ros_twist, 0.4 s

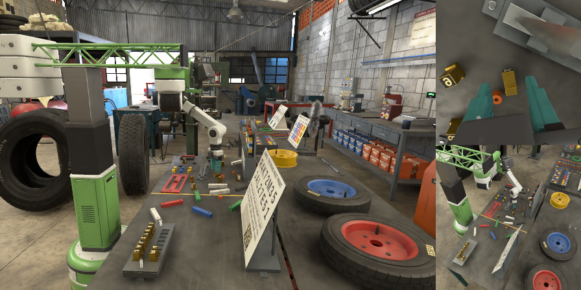R 538 228 58, 0 0 -100, -58 81 0, 44. Base. Camera 624 -1247 588, -5 97 -25, 100 5 1

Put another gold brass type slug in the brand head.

twist: {linear: {x: 0.074, y: 0.049, z: 0.007}, angular: {x: 0.00, y: 0.00, z: -0.11}}
gripper: {position: 0.044}
cmd_vel: {linear: {x: 0.000, y: 0.000}, angular: {z: 0.000}}
